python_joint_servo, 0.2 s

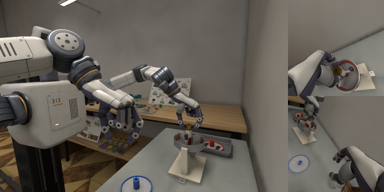R joints 114 55 -89 117 -96 78 -131, 511 -177 251, 0 0 -100, 96 26 0, 39, tips 15 20 124, 24 74 125, 6 74 125, -10 40 66, -22 39 59. L joints 113 29 -107 90 75 -69 70, 653 113 182, 1 -1 -100, -100 -10 0, 33, tips 15 -23 124, 24 -71 125, 6 -70 125, -10 -41 64, -22 -40 58. Torso joints 566. Base. Camera 685 -458 393, -36 92 -15, 93 35 -4
right.servo_j([1.984, 0.958, -1.546, 2.038, -1.673, 1.353, -2.282])
right.gripper.move(0.039)
right.move_thumb(0.015, 0.020, 0.124)
right.move_index(0.024, 0.074, 0.125)
right.move_middle(0.006, 0.074, 0.125)
right.move_ring(-0.010, 0.040, 0.066)
right.move_little(-0.022, 0.039, 0.059)
left.servo_j([1.966, 0.511, -1.873, 1.563, 1.309, -1.200, 1.228])
left.gripper.move(0.033)
left.move_thumb(0.015, -0.023, 0.124)
left.move_index(0.024, -0.071, 0.125)
left.move_middle(0.006, -0.070, 0.125)
left.move_ring(-0.010, -0.041, 0.064)
left.move_little(-0.022, -0.040, 0.058)
torso.move(0.566)
base.move(0.000, 0.000, 0.000)

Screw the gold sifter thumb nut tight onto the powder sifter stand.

right.gripper.move(0.038)
right.move_ring(-0.010, 0.040, 0.065)
right.move_little(-0.021, 0.039, 0.058)
left.servo_j([1.975, 0.341, -1.906, 1.425, 1.336, -1.508, 1.708])
left.gripper.move(0.032)
left.move_ring(-0.010, -0.041, 0.065)
